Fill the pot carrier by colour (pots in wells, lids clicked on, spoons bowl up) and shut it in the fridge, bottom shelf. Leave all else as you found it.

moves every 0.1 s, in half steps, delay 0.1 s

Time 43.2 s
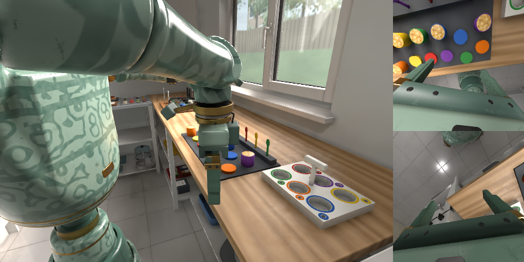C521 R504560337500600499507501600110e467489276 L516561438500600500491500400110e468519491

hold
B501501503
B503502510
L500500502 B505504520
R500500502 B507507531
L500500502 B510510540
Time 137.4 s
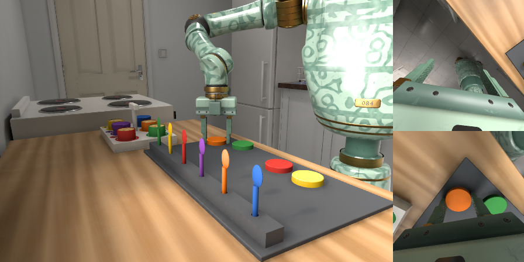C513 R514557443500600500598500483057e502471508 L630515330500600500416500554110e700473348

R498470502
R491452507
R482442511500502500500
R475452514500504500500
R471470516500506500500
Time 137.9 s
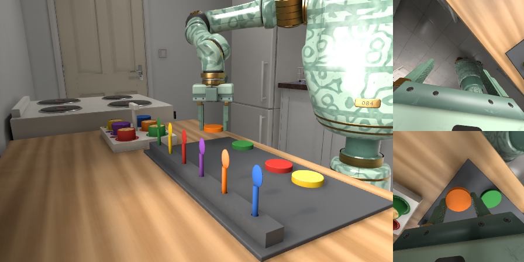C513 R511545445500600500598500481057e503466514 L630515330500600500416500554110e700473348

R460484522500512500500
R445488529500518500500
R427492541502522500500
R416494545502524500500
R411494548500524502500
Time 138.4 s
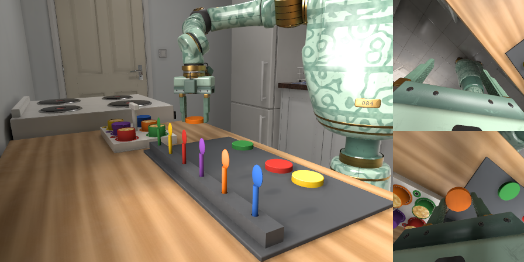C513 R494543453501600500594500465057e506462521 L630515330500600500416500554110e700473348

R409494550500524502500
R411494550500524502500
R411494548500522502500
R415494547500522502500
R424494542500520500500
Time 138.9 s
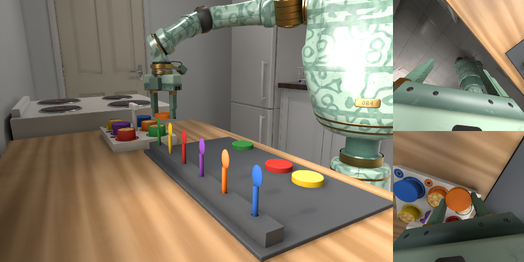C513 R470541466500600500584500446057e507461524 L630515330500600500416500554110e700473348

R442496531500514500500
R465496519502508502500
R485498508502504502500
hold
hold
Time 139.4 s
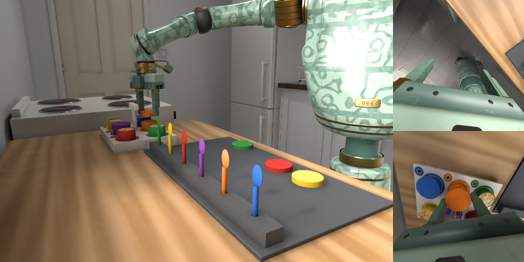C513 R461541470500600500580500440057e506461522 L630515330500600500416500554110e700473348

R502510500
R500520500
R500526500
R500524502
R500524500
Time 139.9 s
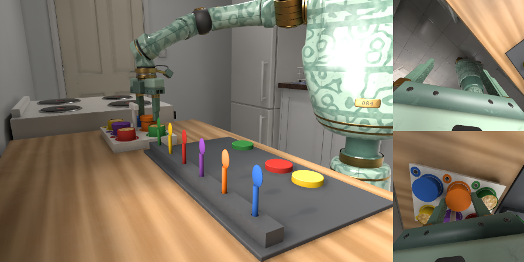C513 R461546471500600501580500440057e506463521 L630515330500600500416500554110e700473348

R500522500
R502522500
R500522500
R500524500
hold
